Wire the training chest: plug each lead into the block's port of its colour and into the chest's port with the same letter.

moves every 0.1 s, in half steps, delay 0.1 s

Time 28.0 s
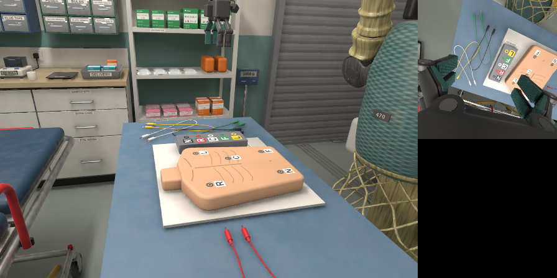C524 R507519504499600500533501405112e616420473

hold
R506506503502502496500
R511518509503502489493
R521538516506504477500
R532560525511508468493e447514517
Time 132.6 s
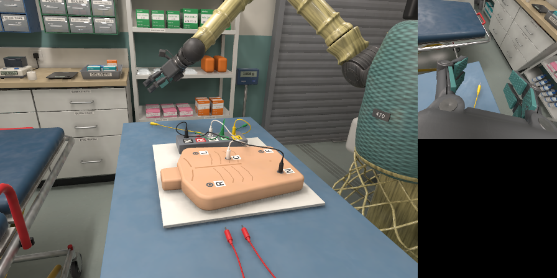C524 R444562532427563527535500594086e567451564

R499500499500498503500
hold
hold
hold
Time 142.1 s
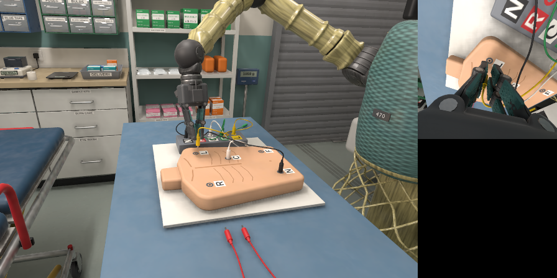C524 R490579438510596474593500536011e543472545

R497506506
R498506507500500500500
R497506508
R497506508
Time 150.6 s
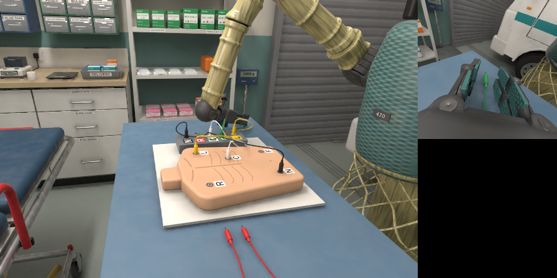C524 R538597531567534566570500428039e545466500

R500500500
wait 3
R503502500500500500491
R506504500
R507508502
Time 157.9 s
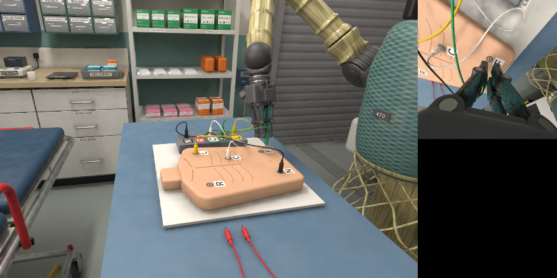C524 R543579444512594469593500536011e562452555

R498506507
R498508507
R497508508
R497506508
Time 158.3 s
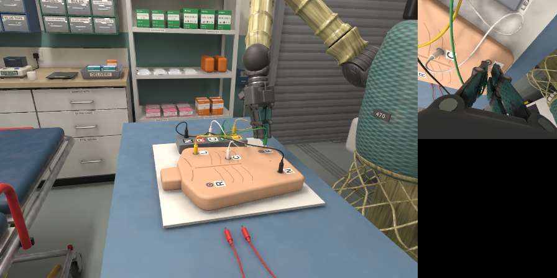C524 R543580446512594469593500536011e561453556

R498504507
R498506507
R496506507
R497506506
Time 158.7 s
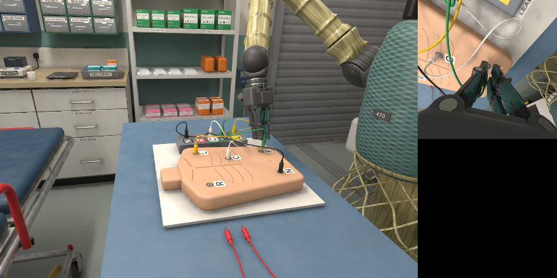C524 R542582447512594469593500536011e561453557

R497508506
R498510504
R499510501
R500510500
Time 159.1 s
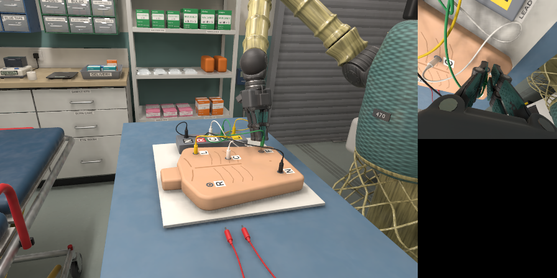C524 R541584448512594469593500536011e560454557

R501510499
R503510500
R500512500
hold
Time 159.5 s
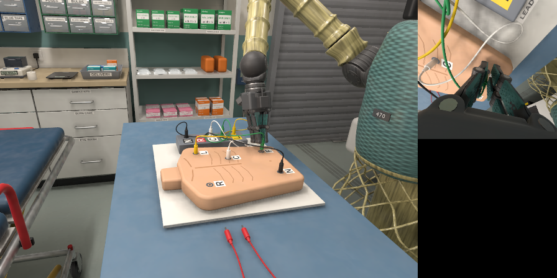C524 R542586448512594469593500536011e559455556

hold
hold
R500504500
R500508500
R500512500
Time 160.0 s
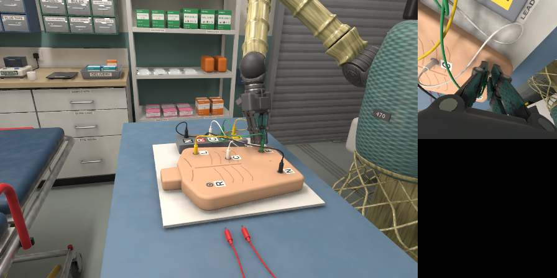C524 R541586448512594469593500536011e559455556

R500514500
R500516500
R500516500
R500516500
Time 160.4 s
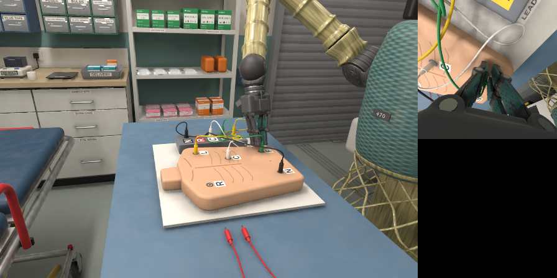C524 R541588448512594468593500536011e558456556

R501520501
R501522501
R501522501506500500500
hold
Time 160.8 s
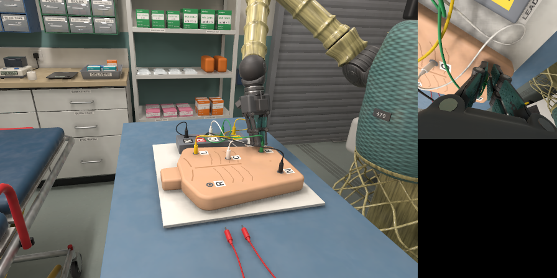C524 R541588448512594467593501536011e558457557

hold
R501524501
hold
R501526501
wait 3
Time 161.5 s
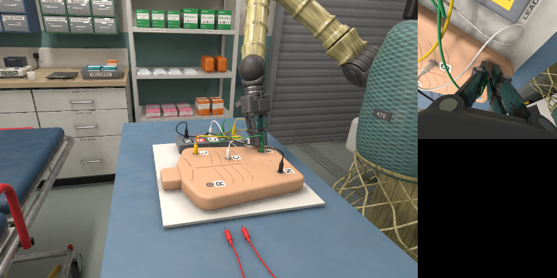C524 R541588449512594467593501536011e558457557

hold
R500510500
R500500500
R500496500
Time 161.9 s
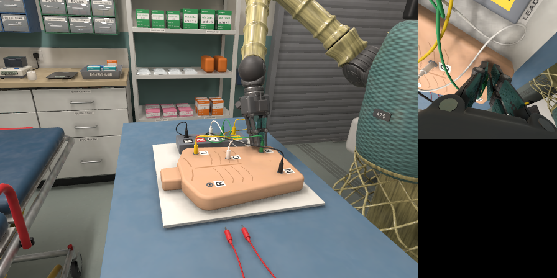C524 R541588448512594468593500536011e558457556

hold
hold
R500500500
hold
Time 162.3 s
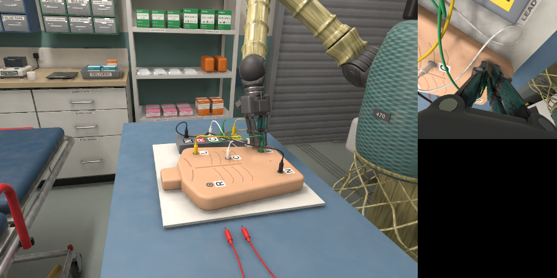C524 R541588448512595470593500536011e558456555

hold
hold
R500500500500500500517
hold
hold
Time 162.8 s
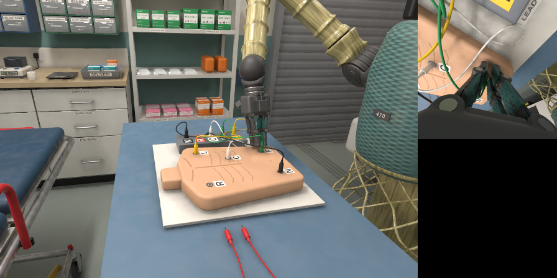C524 R541588449512594469593500536019e558456555

hold
R501494501
R498484504
R496470510501500501500
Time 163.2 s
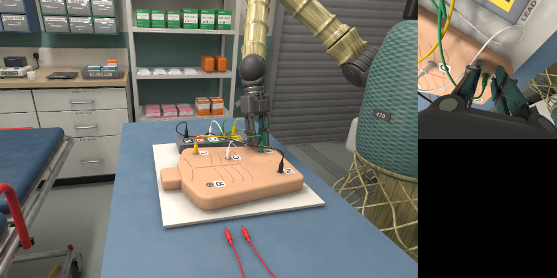C524 R541587449512594469593500536028e559455556

R488450514504502502500
R480430514511504503500
R467414509521508508500
R455408502534512512500e548430440
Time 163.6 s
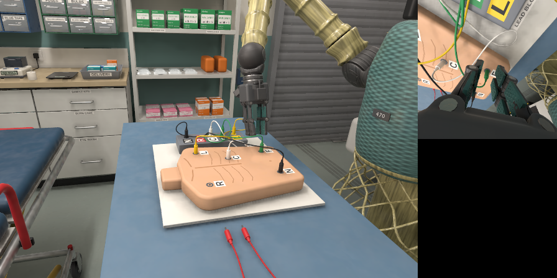C524 R537575452509596474594500534028e567447557

R442410495546516514500e521452424
R432418490553520512510e501468405
R428436489556522512500e497468373
R431454486558524511524e502468343
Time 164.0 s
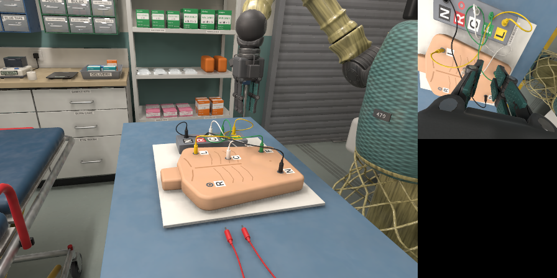C524 R524556451499600507598499521034e570438538

R432470484558528508500
R431486486558530505519
R431498489559532501500
R434502489558530500517
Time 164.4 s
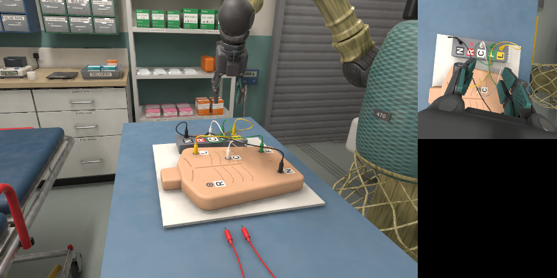C524 R510550449501588548600499500069e568439502

R442500486554528498500
R452498488544524497506
R466500494530516496500
R479502498520508498500
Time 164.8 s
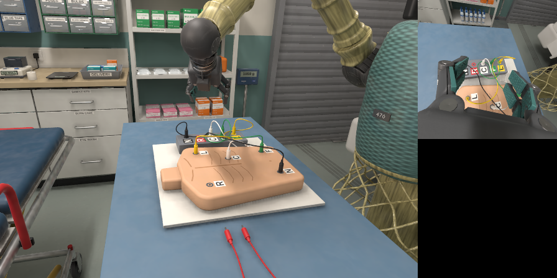C524 R498550446515566573598500480086e562452478

R490500498511504500500
hold
hold
hold
